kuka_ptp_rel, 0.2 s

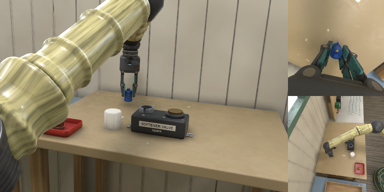R joints 123 28 27 61 -39 -72 5, 942 -414 62, 0 1 -100, -4 100 1, 30. Torso joints 488. Base. Camera -311 -457 386, 96 -2 -26, -1 -100 4

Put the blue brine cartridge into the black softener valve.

PTP_REL {A1 1.97, A2 -0.15, A3 0.12, A4 -0.63, A5 0.21, A6 -2.64, A7 0.01}
GRIP(0.0)
